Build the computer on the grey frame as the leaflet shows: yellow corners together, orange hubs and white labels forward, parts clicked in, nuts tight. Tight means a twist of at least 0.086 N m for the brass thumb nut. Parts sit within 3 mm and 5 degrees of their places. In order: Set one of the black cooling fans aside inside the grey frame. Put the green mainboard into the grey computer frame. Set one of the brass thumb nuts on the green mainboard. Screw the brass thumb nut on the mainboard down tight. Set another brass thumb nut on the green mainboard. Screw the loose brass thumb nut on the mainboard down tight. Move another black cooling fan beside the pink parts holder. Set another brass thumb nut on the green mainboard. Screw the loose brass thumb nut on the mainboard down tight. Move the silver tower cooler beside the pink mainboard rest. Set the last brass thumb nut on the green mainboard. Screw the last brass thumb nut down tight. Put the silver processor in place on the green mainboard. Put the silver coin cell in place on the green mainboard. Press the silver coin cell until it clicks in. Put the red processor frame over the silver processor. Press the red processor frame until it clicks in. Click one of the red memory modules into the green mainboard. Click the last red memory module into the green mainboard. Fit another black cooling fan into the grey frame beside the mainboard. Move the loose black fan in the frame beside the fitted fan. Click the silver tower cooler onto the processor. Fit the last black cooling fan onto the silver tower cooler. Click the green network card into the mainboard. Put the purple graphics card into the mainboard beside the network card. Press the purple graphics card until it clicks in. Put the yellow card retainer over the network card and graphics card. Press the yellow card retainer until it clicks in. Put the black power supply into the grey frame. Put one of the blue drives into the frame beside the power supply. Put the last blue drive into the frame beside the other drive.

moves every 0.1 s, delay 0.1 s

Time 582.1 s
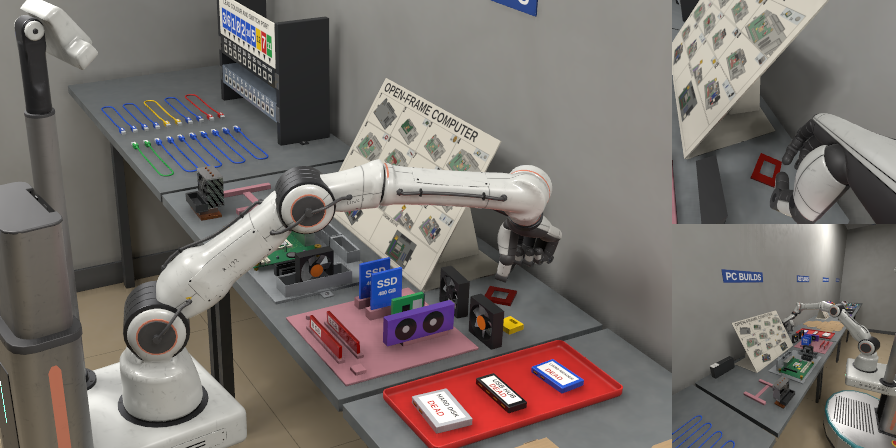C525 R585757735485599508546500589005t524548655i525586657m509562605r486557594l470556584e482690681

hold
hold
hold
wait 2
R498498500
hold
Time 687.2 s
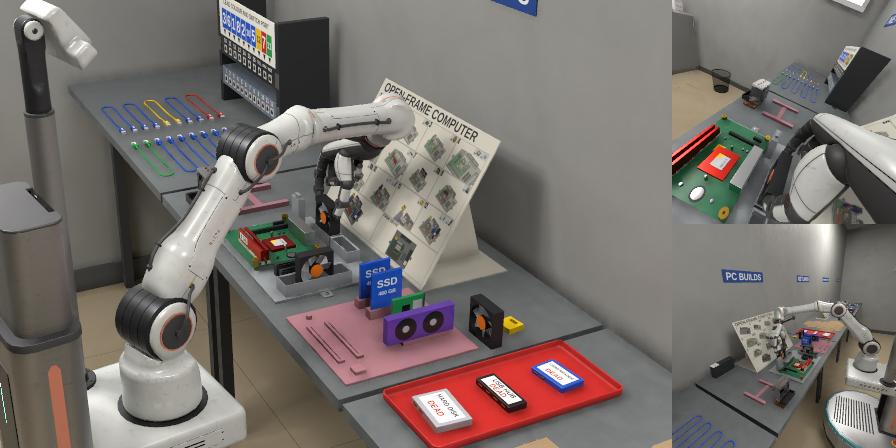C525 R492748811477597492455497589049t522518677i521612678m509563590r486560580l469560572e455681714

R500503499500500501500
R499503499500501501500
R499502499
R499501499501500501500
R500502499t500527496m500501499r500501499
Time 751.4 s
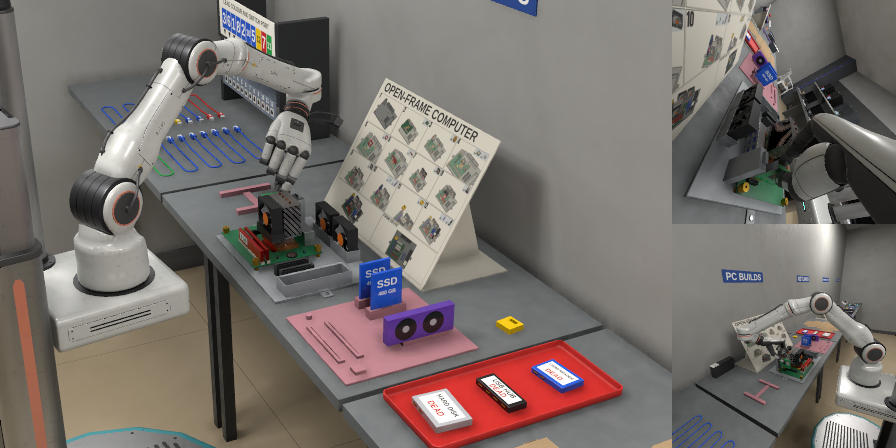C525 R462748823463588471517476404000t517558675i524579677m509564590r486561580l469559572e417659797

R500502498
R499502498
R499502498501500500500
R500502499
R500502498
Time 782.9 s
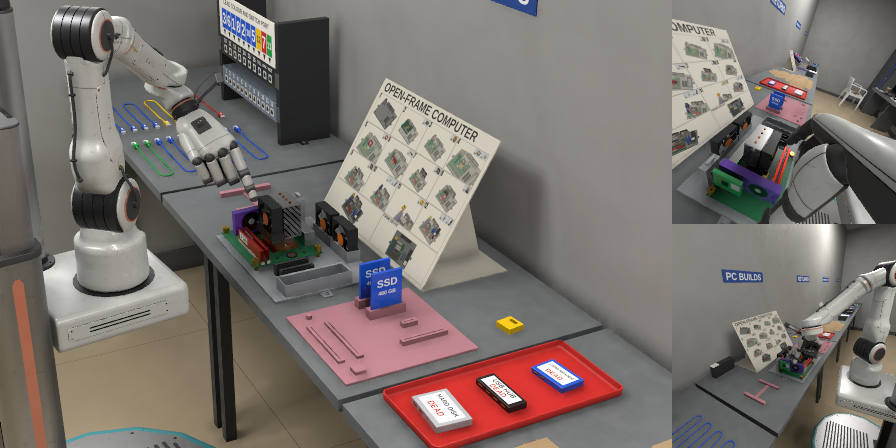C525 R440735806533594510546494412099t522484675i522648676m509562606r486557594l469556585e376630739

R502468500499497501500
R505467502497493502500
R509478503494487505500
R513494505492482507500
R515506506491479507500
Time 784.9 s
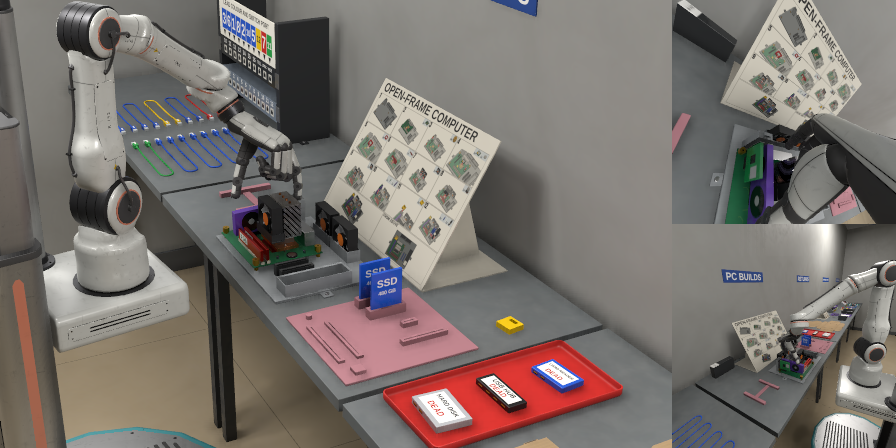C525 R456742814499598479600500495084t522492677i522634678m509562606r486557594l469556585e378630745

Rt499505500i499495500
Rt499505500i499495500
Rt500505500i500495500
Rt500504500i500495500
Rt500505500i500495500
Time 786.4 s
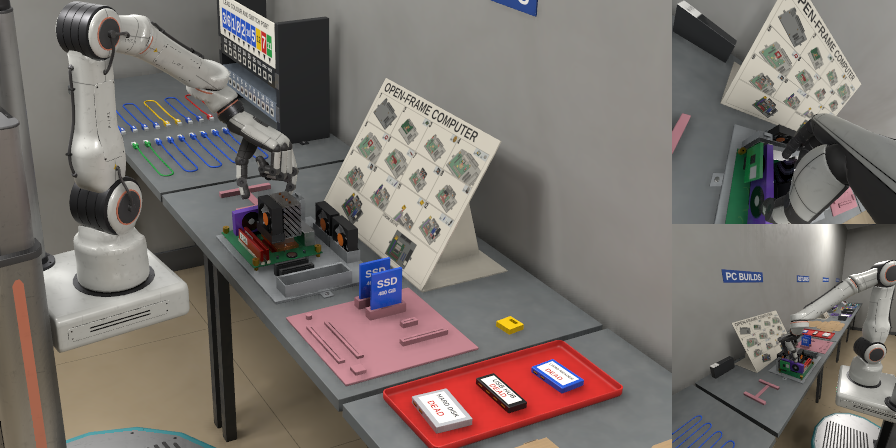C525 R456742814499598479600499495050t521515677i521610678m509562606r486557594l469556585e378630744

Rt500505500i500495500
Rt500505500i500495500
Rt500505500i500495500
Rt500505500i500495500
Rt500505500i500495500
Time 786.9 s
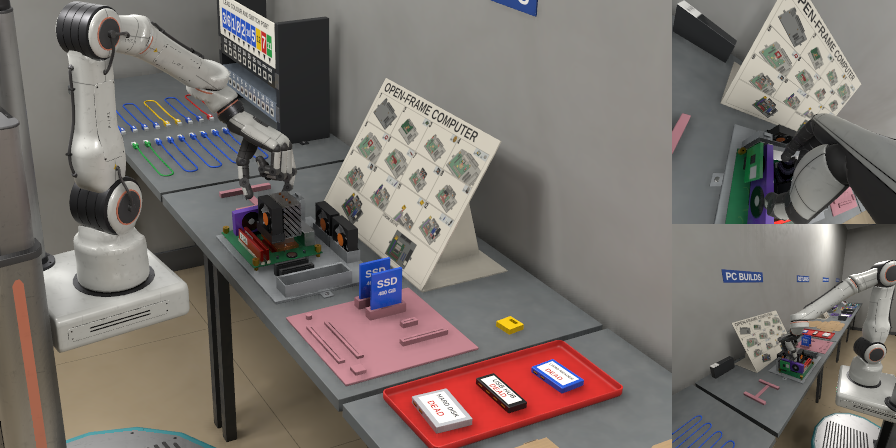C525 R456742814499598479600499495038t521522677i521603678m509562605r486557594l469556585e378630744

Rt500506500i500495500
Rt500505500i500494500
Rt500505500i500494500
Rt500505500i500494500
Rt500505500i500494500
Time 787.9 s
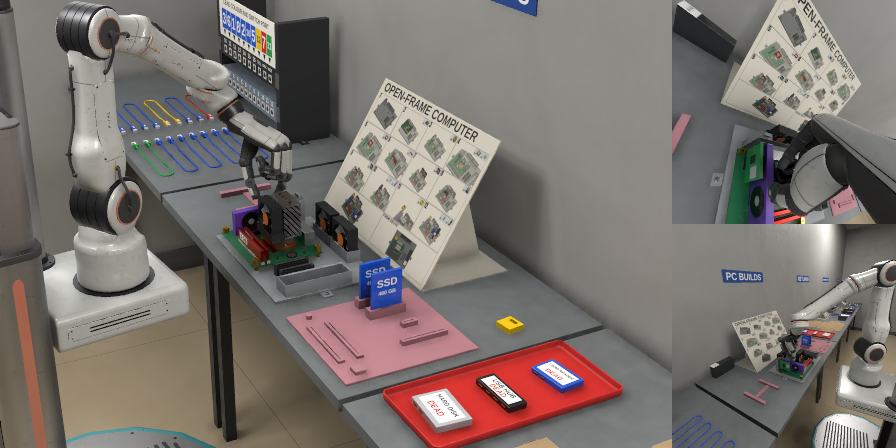C525 R456742814499598479600499495014t522538677i522585679m509562605r486557594l469556585e378630744

R501503500501501500500t500506500i501494500
Rt500506500i501493500
R500500499500500500500t500506500i501494500
Rt499506500i500496499
Rt500506500
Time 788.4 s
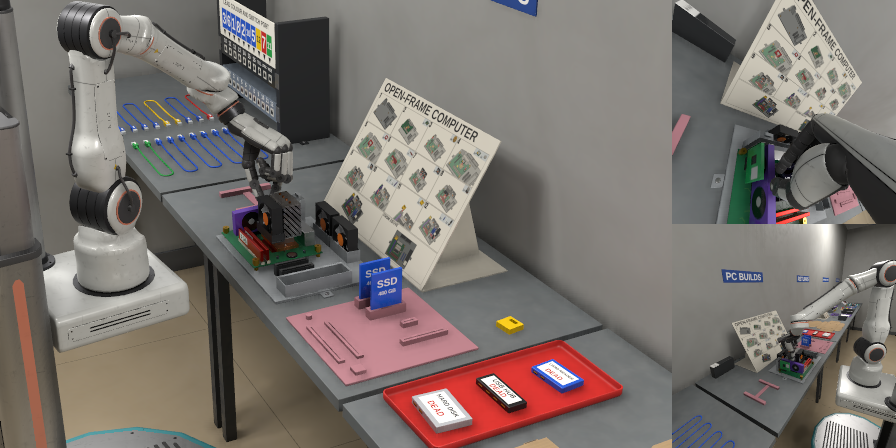C525 R456743814499598480600500494000t522547677i524576679m509562605r486557594l469556585e378630745

Rt500506500
Rt500506499
R500500499t500508499
R500503499t500506499
R500505499i500501500m500500499r500500499l501500499
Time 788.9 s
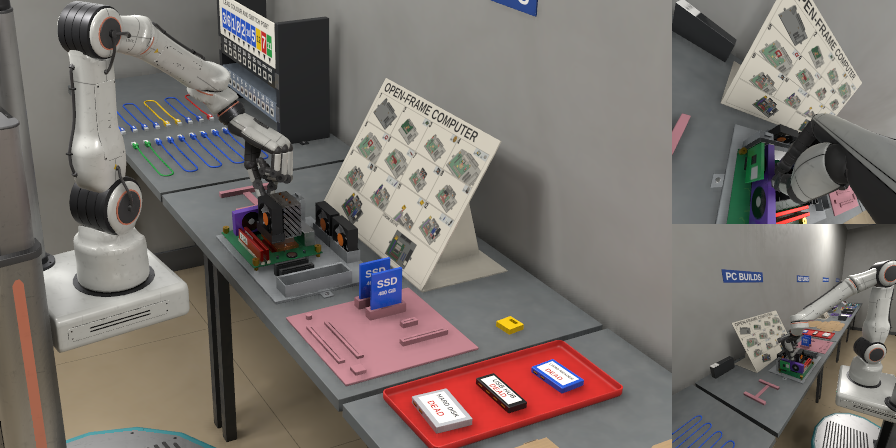C525 R456744814499598480600500494000t521553677i524570677m509562605r486557594l469556585e378630745

R500505500t501504499i500502501
R500505499t501503499m500500499
R500505499t500503499
R499507498t501511496i501492497m500500499r500500499l500500499
R499509497t503527490i504477490m500500496r500500496l500501497
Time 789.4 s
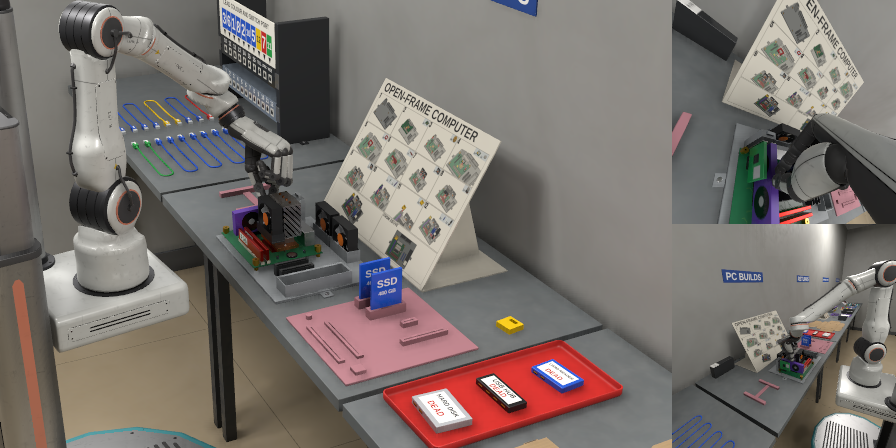C525 R456746814499598480600499494000t521554677i524572678m509562604r486557593l470556584e379630746

R499511497t504526490m500500495r500500496l500500496
R499513496t505529489i505476489m500500495r500500496l501501496
R499515496t505527490i504479490m500500496r500500496l501501497
R499517495m500500496r500501496l500501497
R498520495t508544479i508462478m500500496l500501497
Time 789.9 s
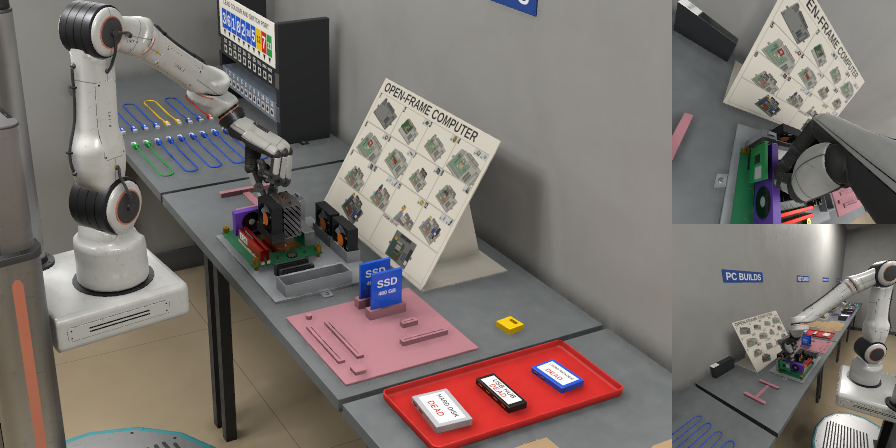C525 R456746815500598481600499494000t519555676i524569677m509562598r486557587l470557579e379630747

R501500500500500500500m500500496r500501497l500501497
Rm500500496r499501496l500501497
Rm500501496l500501497
Rr499501497
Rm500501498r500502498
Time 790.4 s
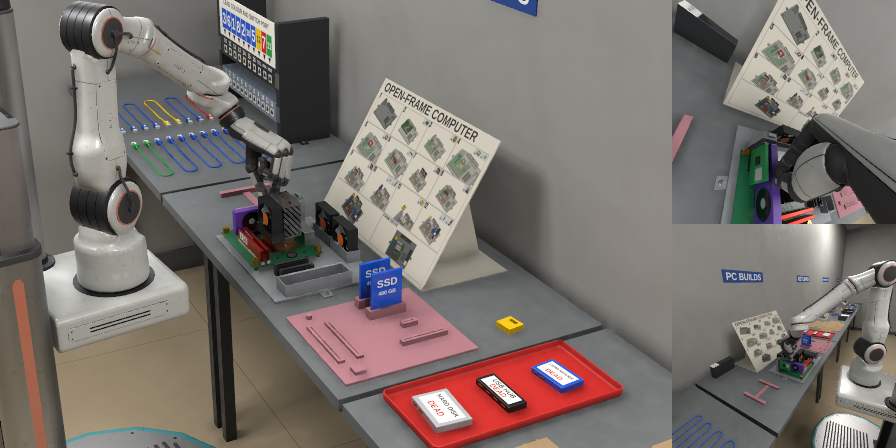C525 R457746815500598481600499495000t518557676i524570677m509562591r486559582l469559574e379630746

Rl500501499
Rm500501499r500502499
R500495499t507537483i507466482m500501497r500501497l500501498
R500488499t506529487i505473487m500501496r500501497l500501497
R500482500t505522491i504481491m500501496r500501497
R500480499t504514494i503488495m500501496r499501497l500501498
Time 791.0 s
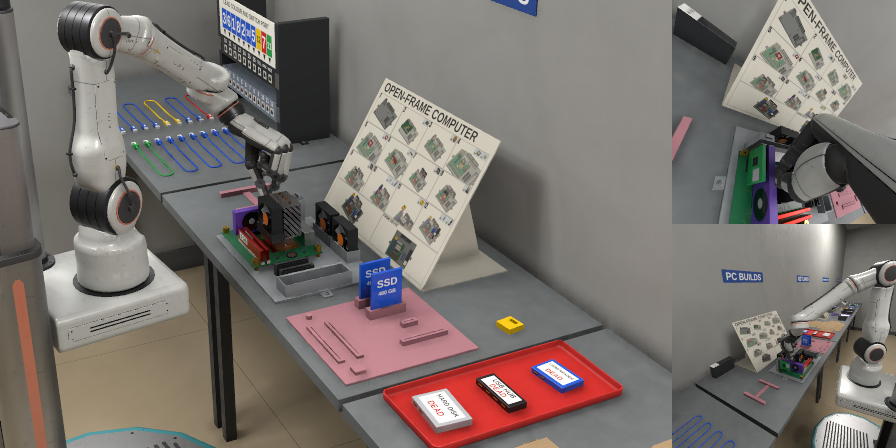C525 R457743815500598481600499495000t518557676i524570677m509565586r486561577l468561570e378630745

R500483499t503506497i502496498m500501497r499501497l499501498
R500488499t502499499i501502500m500501500r499502499l500500499
R500494500i500503501m500499506r500500504l501498504
Rm500498508r501498507l502497506
R500500499t502504499i501497499m500497509r501497507l502497507
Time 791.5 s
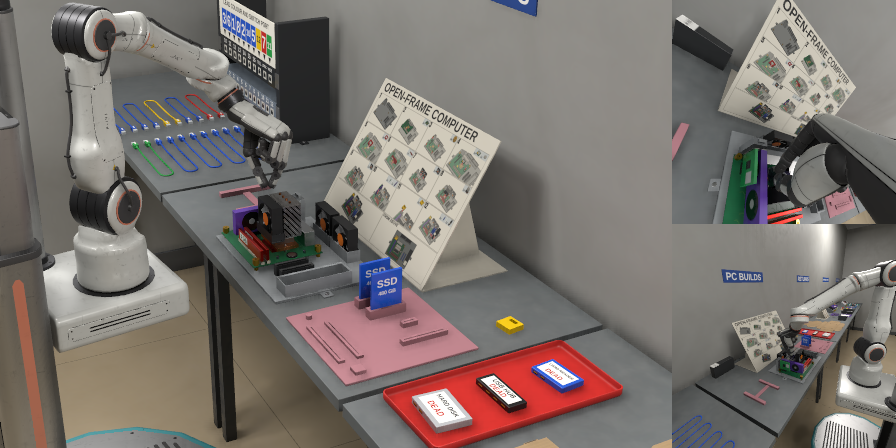C525 R457736815500598481600499495000t519555675i525574678m509565587r486562578l468560571e376630742

Rt501492501i499503500m500498515r500496513l502496511
Rt501496501i499503501m500500511r500498508l501498507
Rt500493502i498510503m500500509
Rt499478505i497530505r500500503l500500503
Rt500460504i497551501
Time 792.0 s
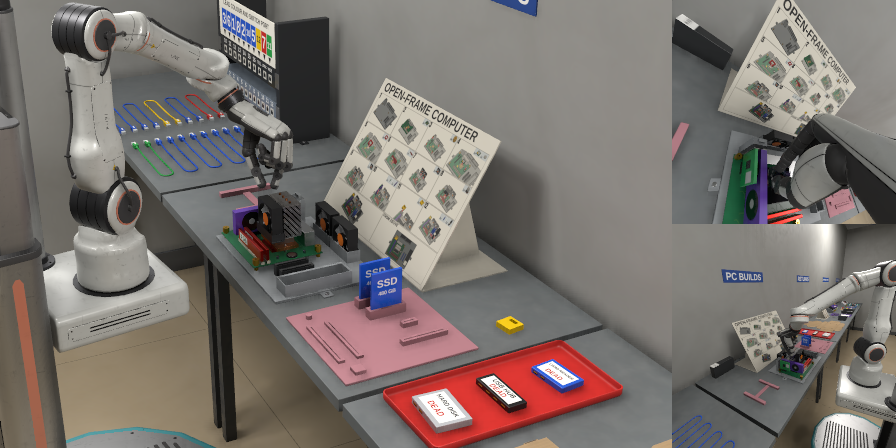C525 R457736815500598481600499495002t520548676i524582680m509562604r486557590l469556581e377630742

Rt501443498i499551497r499500503
Rt501456495i500541493l501500501
Rt501475496i500523495r500500501
Rt500490498
hold
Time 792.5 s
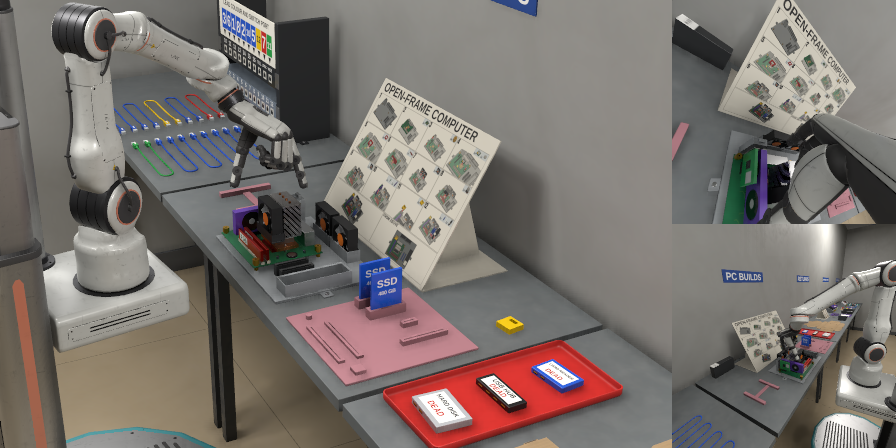C525 R457736815500598481600499495098t521486675i522649676m509562605r486557594l470556585e377630742

R500499499t500506501i500498500
R502491498t501513502i500494502
R506482495t501516501i500489501
R519483483t500513500i500490500
R534492470t500511500i500490499
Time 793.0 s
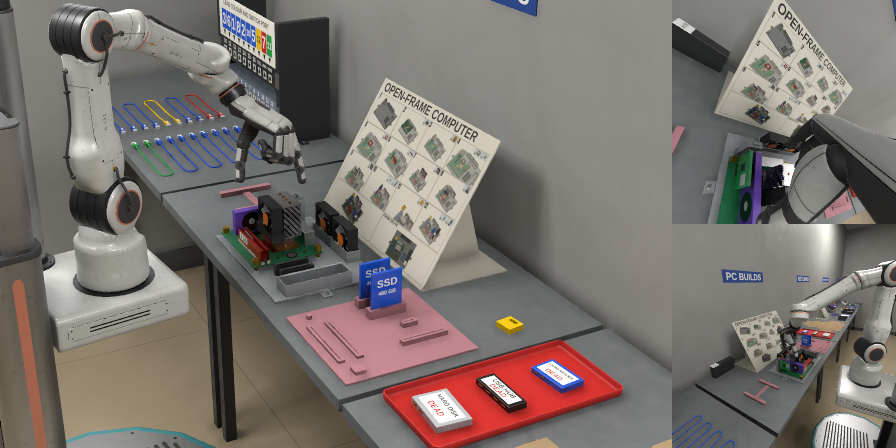C525 R459731813500598481600499495079t522499677i522637679m509562605r486557594l470556585e376630740

R542499463t499512500i499490500
R543502461t500514500i500488500
R544502461t500512500i500488500
R544502461t500509498i500489500
R543502461t500508492i500488492
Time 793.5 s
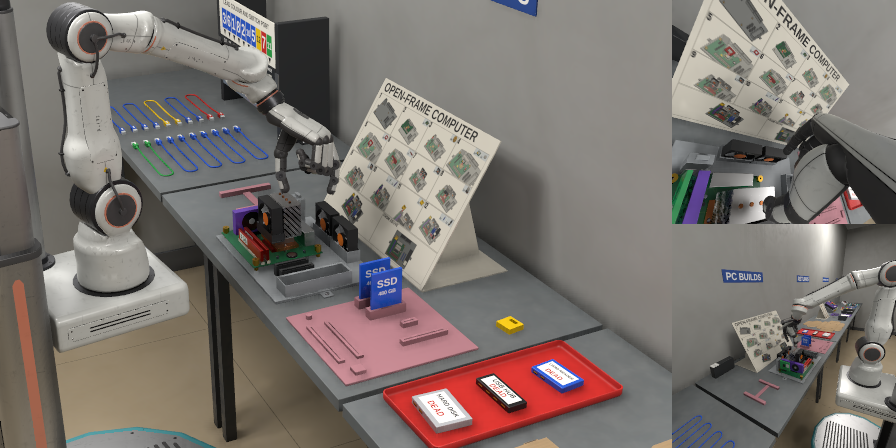C525 R482731794499598481600500495051t522518677i521619678m509562605r486557594l470556585e374630741

R544502461t500509485i500488486
R545502460i502489480
R545502460t501503491i501497491
R543502461500501498500t501504492i501497494
R544502460500503498500t501504495
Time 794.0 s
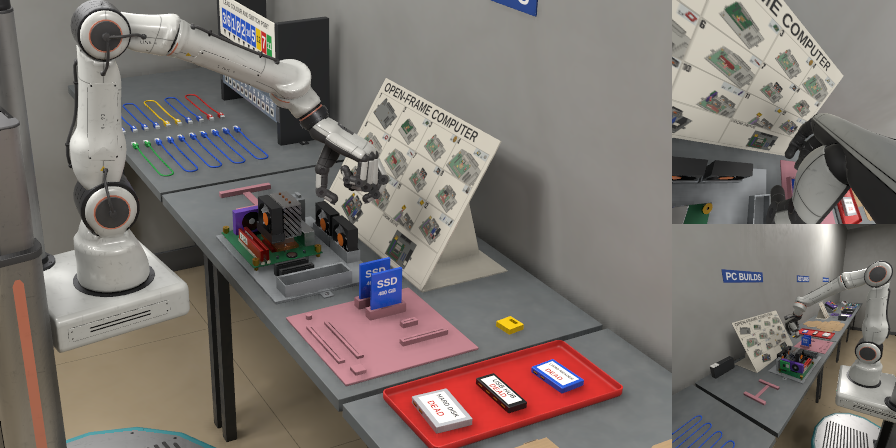C525 R506732772499598481600500495032t522529660i523602659m509562605r486557594l470556585e383630746

R544505461501509497500t501503497i501498497
R544510461501514497500t502501498i500500499
R543514462502517497500t501500499
R542516462502517496500t500500499
R542517462502517496500t499500500
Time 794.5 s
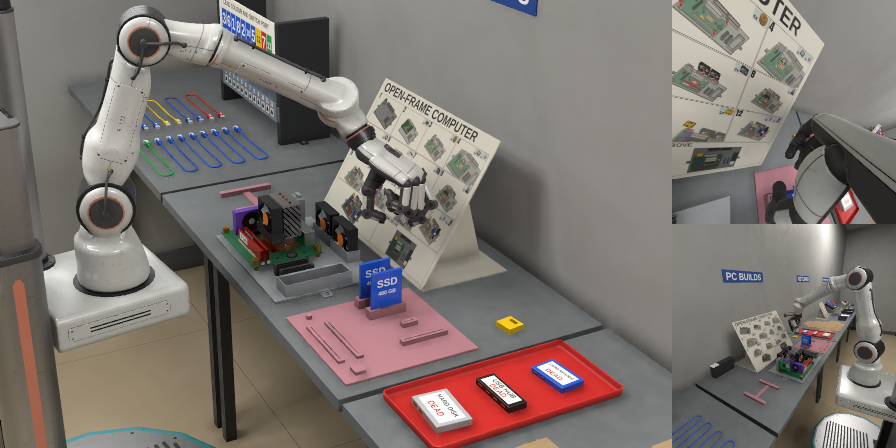C525 R530737752497599486596499473027t524533655i523600656m509562605r486557594l470556585e403634749

R542517462502517496500
R542517463502517496500
R541517463502517496500
R541517463501517496500
R542518462501517496500
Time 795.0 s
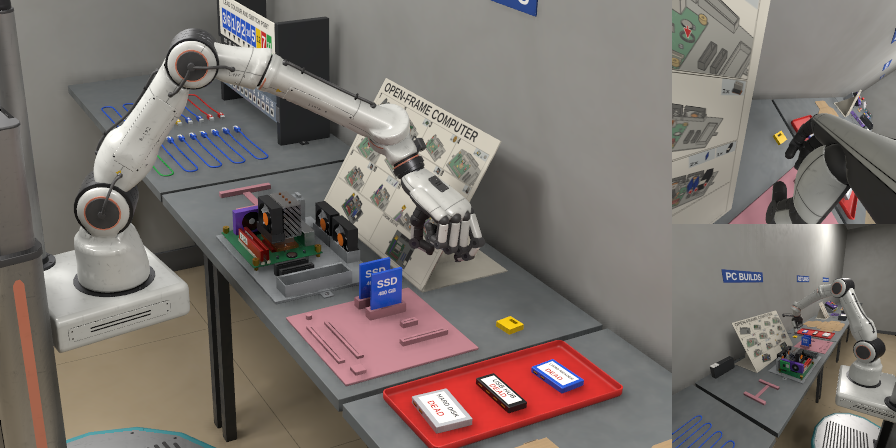C525 R554747732497600493583498444027t524533655i523600656m509562605r486557594l470556585e426644747

R541517463502517496500
R541517463502517497500
R536515467502515497500
R532514472501514497500
R523509480500510497500
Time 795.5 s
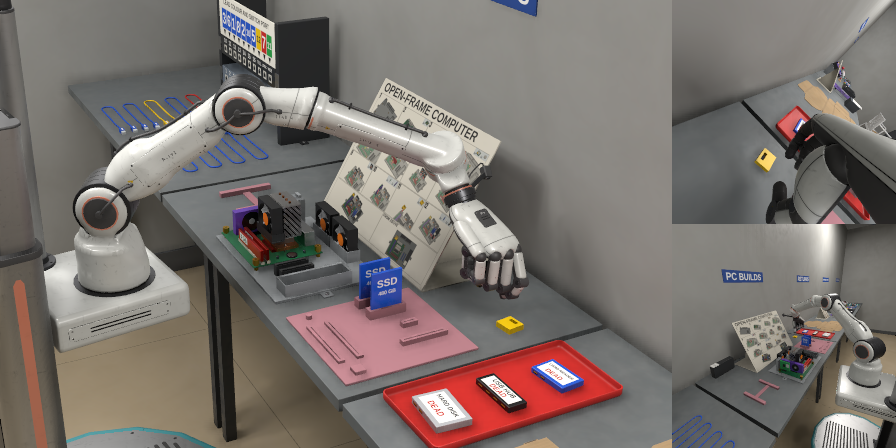C525 R575756713499600498562499422027t523533655i523600656m509562605r486557594l470556585e449666742

R515506488500506497500
R507502494499503498500
R502500498
hold
R499498500500500499500
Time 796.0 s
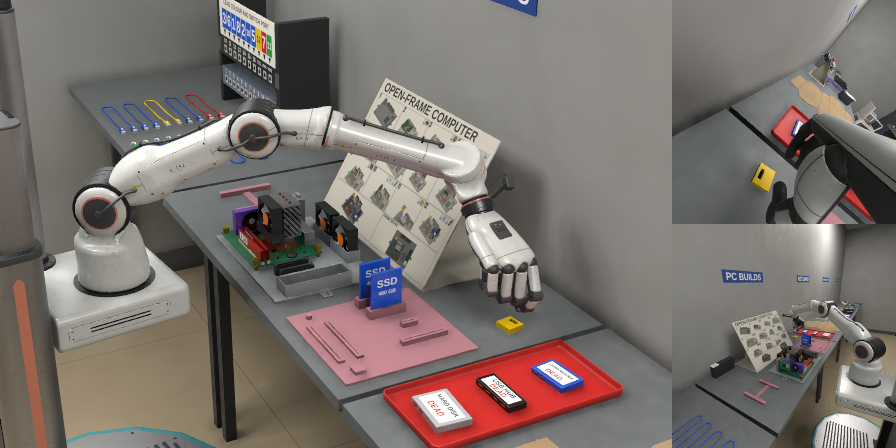C525 R582759708501600498555498417027t523533655i523600656m509562605r486557594l470556585e456678740

hold
R499499500
R501507502
R502516504
R503524504500500499500
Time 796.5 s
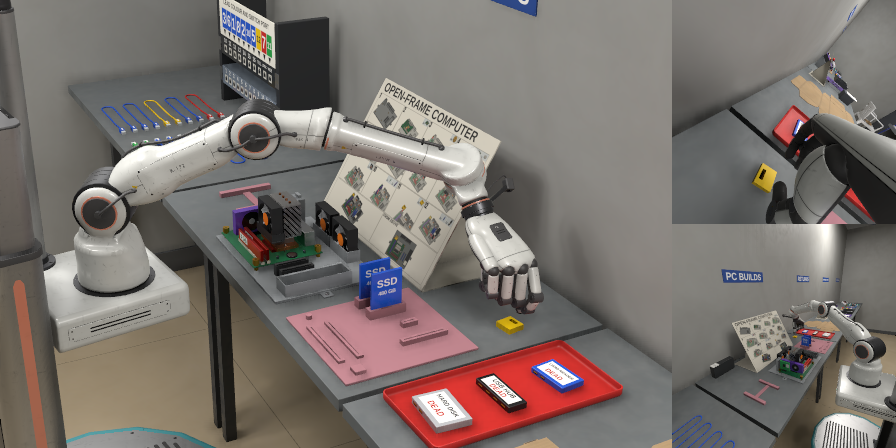C525 R582761708501600499555498417027t523533655i523600656m509562605r486557594l470556585e457678740

R504527504
R503522503
R501516502
R500507501
hold
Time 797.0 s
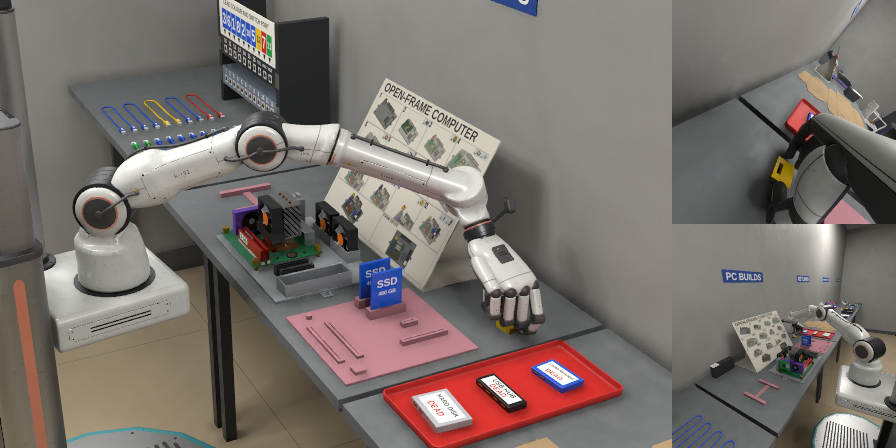C525 R584773710502600499555498417027t523533655i523600656m509562605r486557594l470556585e460684741

R499498501
Rt500504500i500498500
Rt501507500i501495500
hold
Ri501495500
Rt500499499i500499499
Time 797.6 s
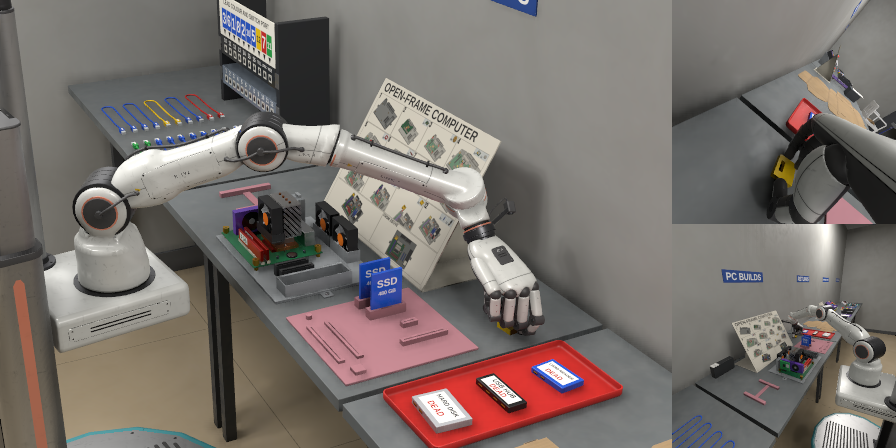C525 R584773710502600499555498417020t524538655i524597657m509562605r486557594l470556585e460685741

Rt500502498i501496498m500500497r500500497l500500498
Rt500506497i501493497m500499495r500500496l501500496
Rt500508498i501492498r500500496
Rt501509498i501492498m500500495r500500496l501501496
Rm500500495r500500496l501501496
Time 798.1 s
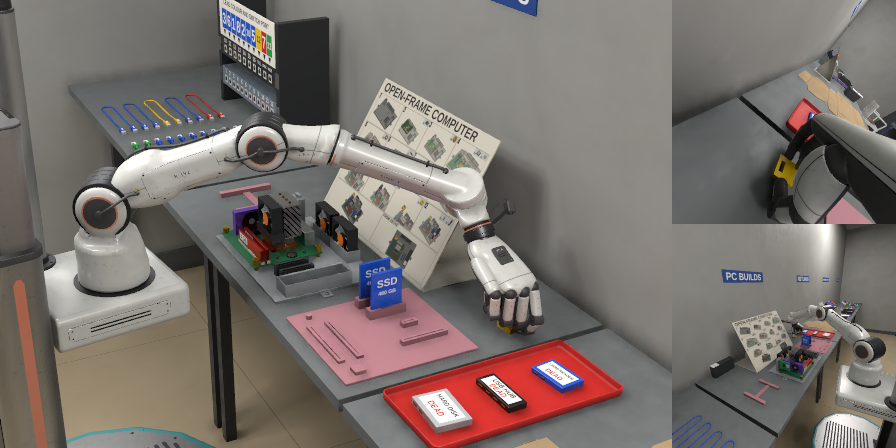C525 R584773710502600499555498417018t524538654i524594656m509561600r486557590l470556581e460685741

Ri501492497m500500496r500501496
Rm500500496r500501496l500501497
Rm500500496r500501496l500501497
Rm500500496r499501496l500501497
Rm500501497r499501497l500501497
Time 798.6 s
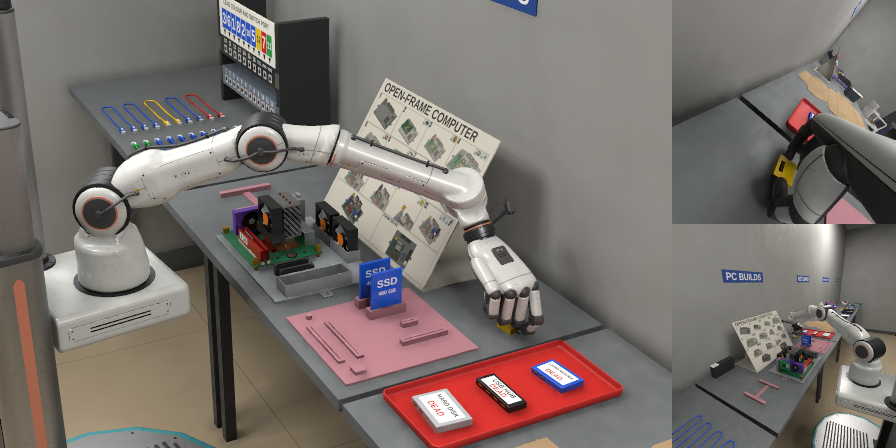C525 R584773710502600499555498417018t524539654i524595656m509562593r486558583l470558575e460685741

hold
R498498501m500502498r500502498l500501498
hold
R498498501
hold
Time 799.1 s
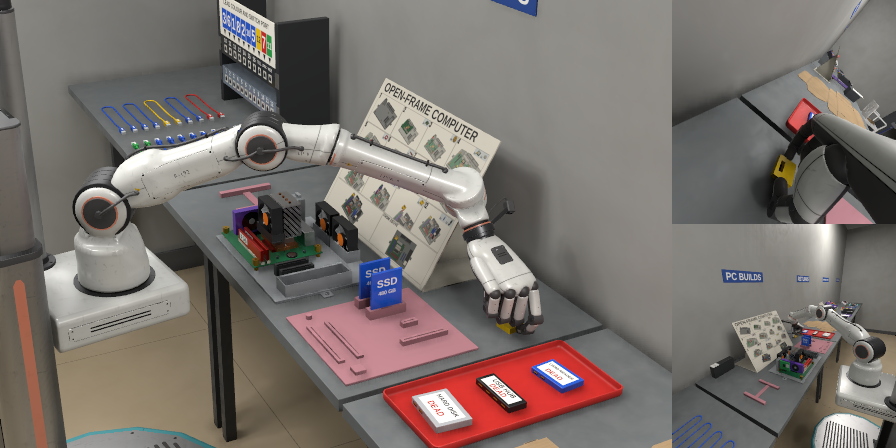C525 R584773710502600499555498417019t524539654i524595656m509564589r486560580l469559572e460684741

hold
R499487500
R498474500
R493459502
R485454504
R472459508
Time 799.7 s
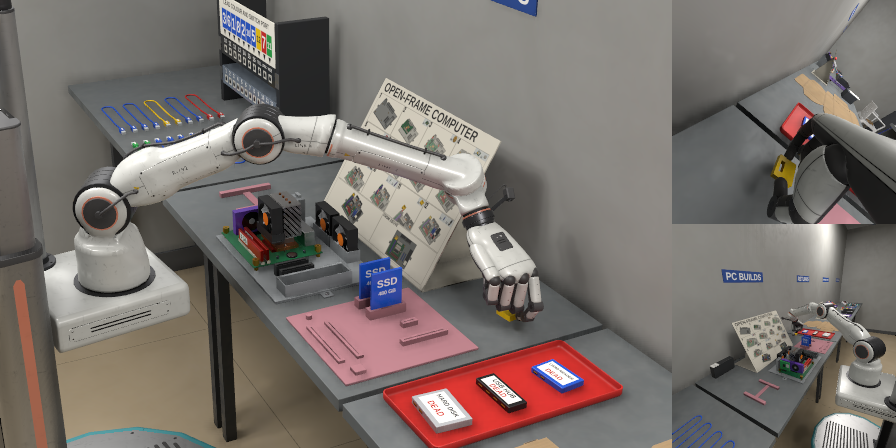C525 R583764710502600499555498417019t524539654i524595656m509564589r486560580l469559572e457679741

R459471511500501500500
R452482518
R450488524500501501500
R452493533500502502500
R458496539
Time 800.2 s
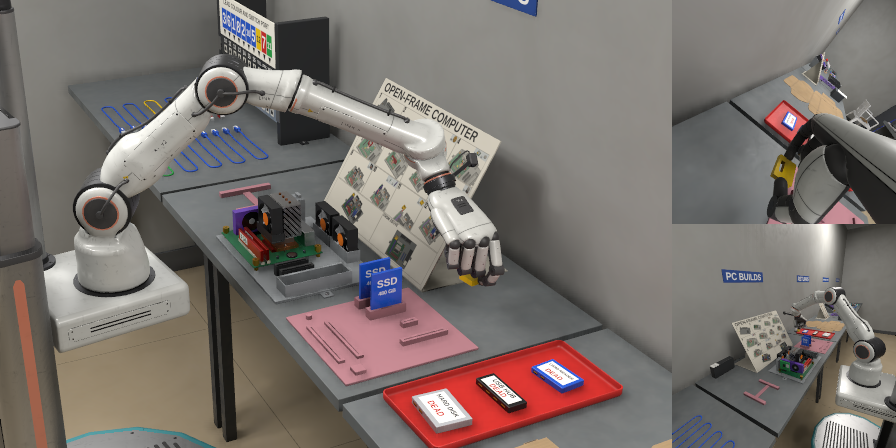C525 R562749718504600499554497416019t524539654i524595656m509564589r486560580l469559572e439654744

R461498543500501502500
R461497545500501501500
R462497545
R462498544501502502500
R462499545
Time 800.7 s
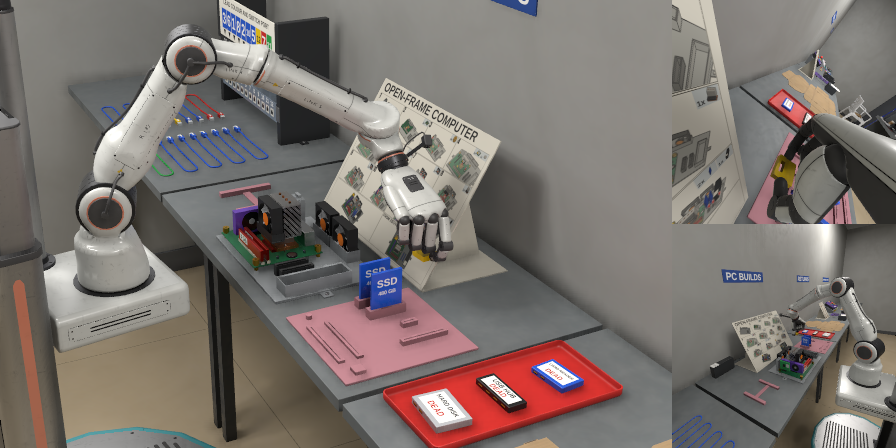C525 R540747741504600498552496415019t524539654i524595656m509564589r486560580l469559572e423643752

R463498545
R462498546501501501500
R462498545
R463498544501501502500
R463498545501502502500
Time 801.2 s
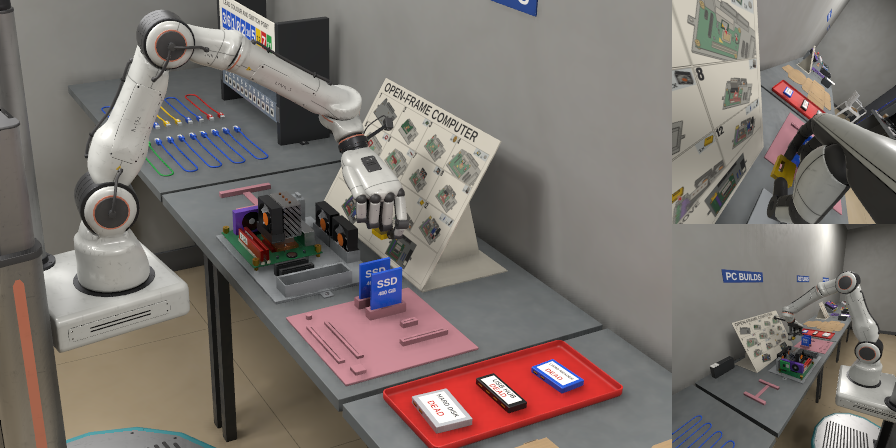C525 R520747766504600499550497414019t524539654i524595656m509564589r486560580l469559572e410637758

R462498546
R463498545
R463498545501501502500
R463499544
R463499545501501501500
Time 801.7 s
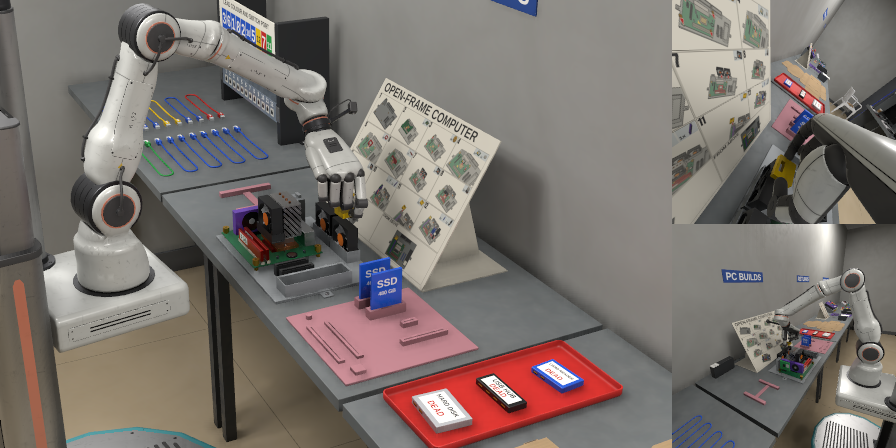C525 R499745790504600499548497412019t524539654i524595656m509564589r486560580l469559572e403636763

R463498545501501501500
R463498544501501502500
R463498544501502502500
R467498540
R473499533
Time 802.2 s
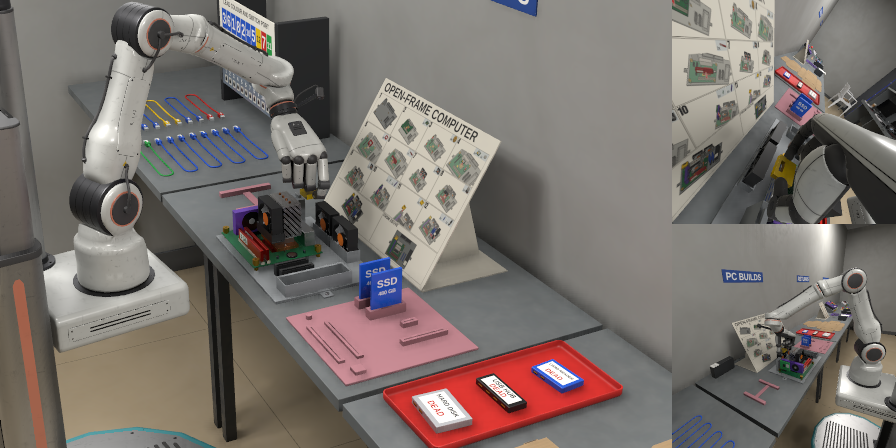C525 R479744814503600499546497411019t524539654i524595656m509564589r486560580l469559572e398636770

R482503522
R491508510
R498507503
hold
hold
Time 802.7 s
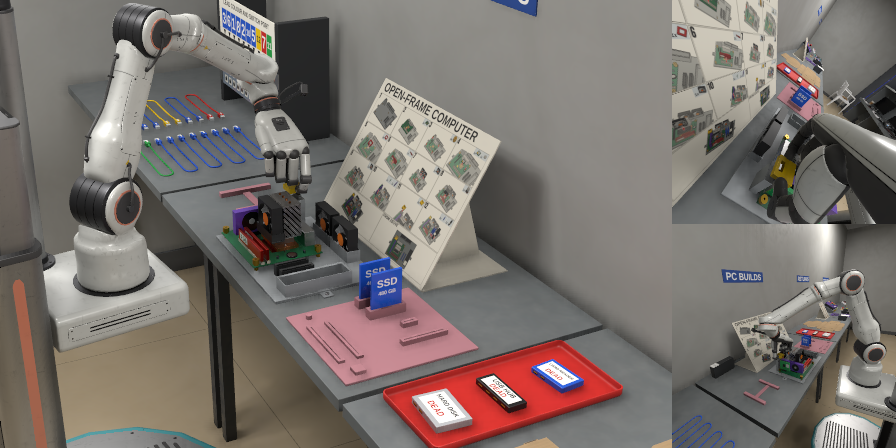C525 R470747824503600499545498411019t524539654i524595656m509564589r486560580l469559572e398638775

hold
hold
R500500499
R500500498
R500500498
hold
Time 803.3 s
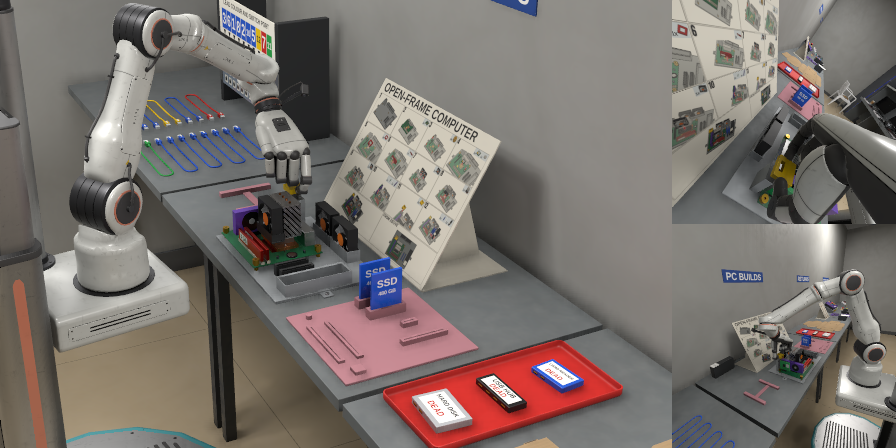C525 R470747824502600499545499411019t524539654i524595656m509564589r486560580l469559572e398638775

hold
R500500499
R501501499
R501502499
R501502499500499500500
R500502499
R500502499
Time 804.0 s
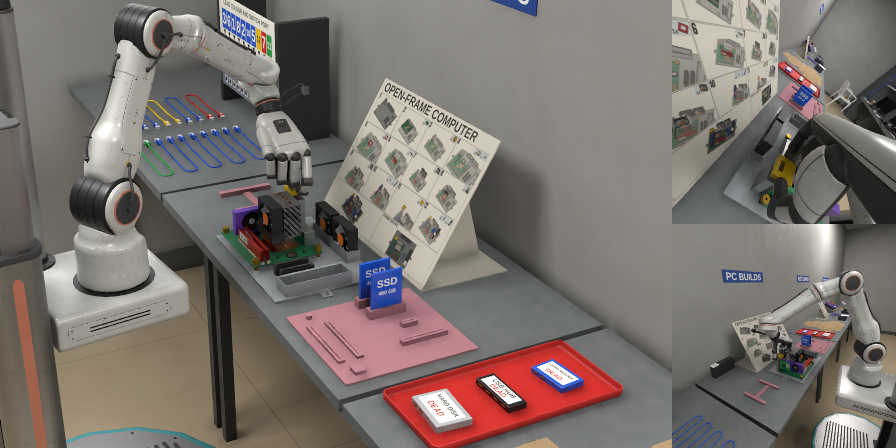C525 R471748825502600499546499411019t524539654i524595656m509564589r486560580l469559572e398638775

R500502499
R500503499
R500503499
R500502499
R500502499500499500500
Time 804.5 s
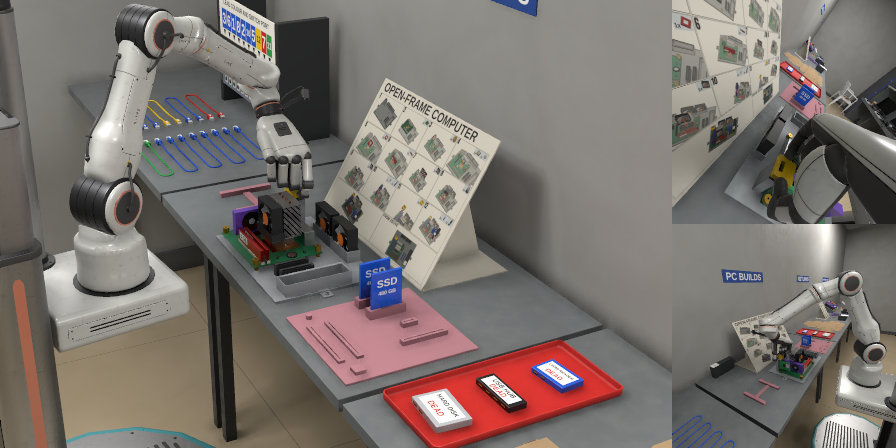C525 R471750825502600499546498411019t524539654i524595656m509564589r486560580l469559572e399639776

R500503499
R500504499
R500505499
R500499499
R500499499
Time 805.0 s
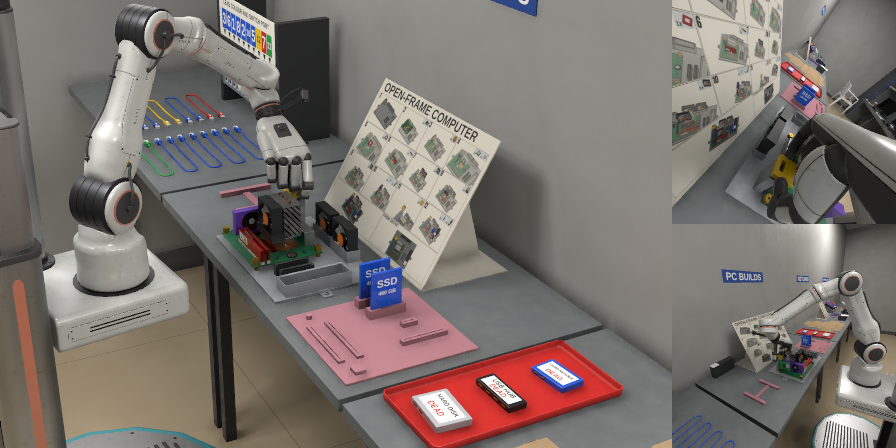C525 R471750825502600499547498412019t524539654i524594655m509564589r486560580l469559572e399639776

hold
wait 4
R500501499
R500502499
hold
R500502499
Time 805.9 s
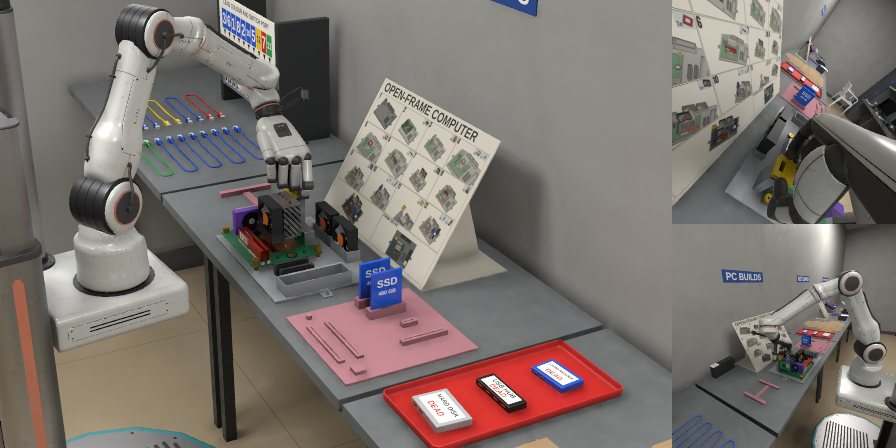C525 R471750825502600499547498412019t524539654i524594655m509564589r486560580l469559572e399639776

R500503499
hold
hold
R500499499
R500495499
R501493499
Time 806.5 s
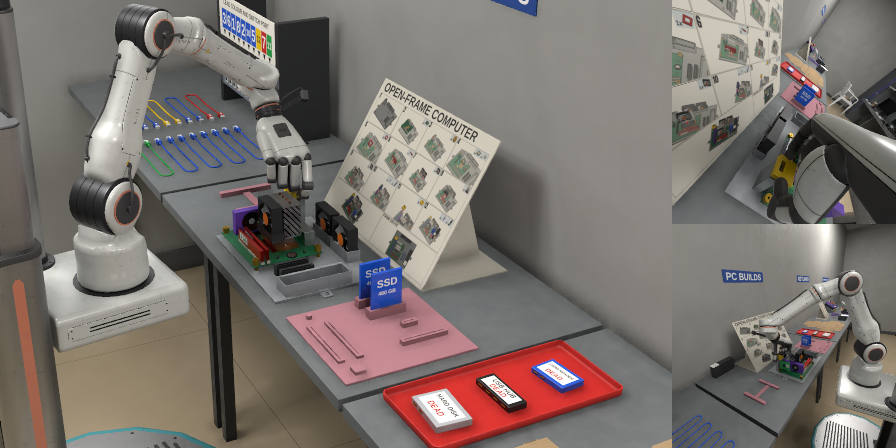C525 R471750825502600499547498412019t524539654i524594655m509564589r486560580l469559572e399639776

R500493499
hold
R500498499
hold
hold
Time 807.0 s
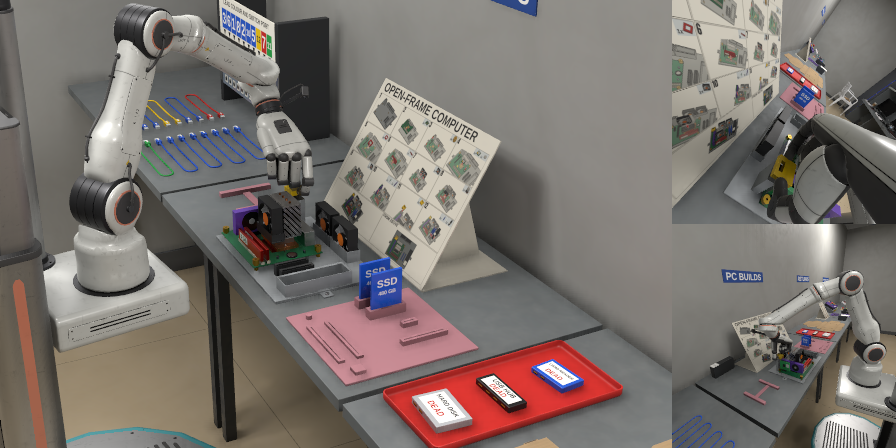C525 R471748825502600499547498412019t524539654i524594656m509564589r486560580l469559572e398638775

hold
R499500498500501501500
R499501498
R500502498
R500503499
R500503499
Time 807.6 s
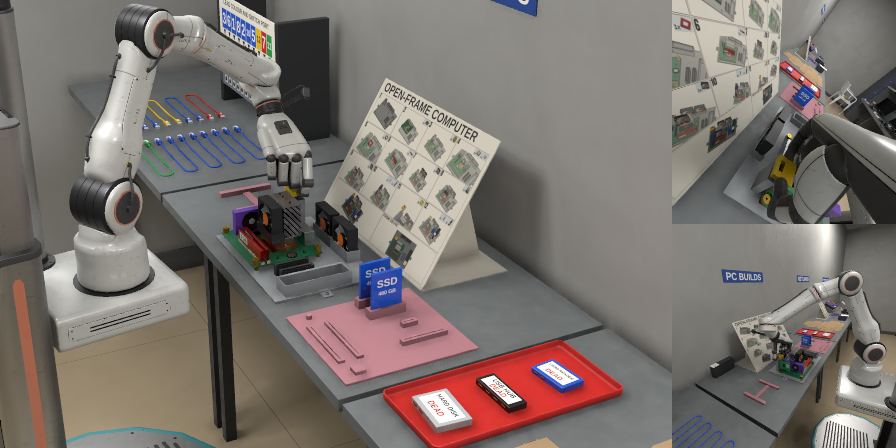C525 R471749824501600499546499411019t524539654i524594656m509564589r486560580l469559572e399638776

R499502499
R499502498
R500502499
R500502499
R500503498
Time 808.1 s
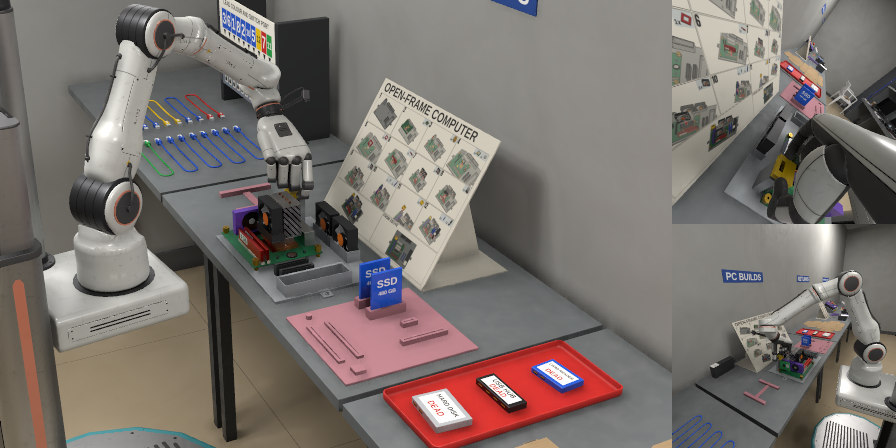C525 R471750825501600499546499411019t524539654i524594656m509564589r486560580l469559572e399639776

R500504498
R500505498
R500499499500500500500
hold
hold
